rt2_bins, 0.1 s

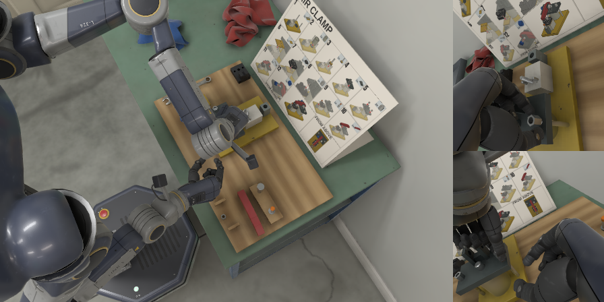R 373 -89 139, 50 73 -47, 82 -57 0, 10, tips 15 29 124, 15 64 125, 6 43 74, -10 40 66, -21 39 59. L 466 -38 120, -10 19 -98, -90 -43 1, 9, tips 15 -30 124, 15 -64 126, 6 -44 73, -10 -40 66, -21 -39 59. Base. Camera 267 -411 1049, 16 33 -93, 88 -48 -2

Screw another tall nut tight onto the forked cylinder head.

0 128 128 128 128 128 128 229 128 128 128 128 128 128 128 128 128 128 128 128 128 128 128 128 128 128 128 128 128 242 127 124 128 128 132 128 128 128 128 128 128 128 128 128 128 128 128 128
